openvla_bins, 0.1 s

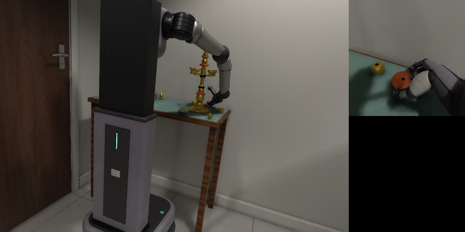R 211 -72 1595, -71 55 43, 39 -20 90, 35, tips 14 7 105, 13 72 105, 5 37 63, -8 34 55. Base. Camera 1089, 10 -96 -25

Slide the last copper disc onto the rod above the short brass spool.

128 128 128 128 128 128 62 128 128 128 128 128 128 128 129 127 128 128 128 128 128 128
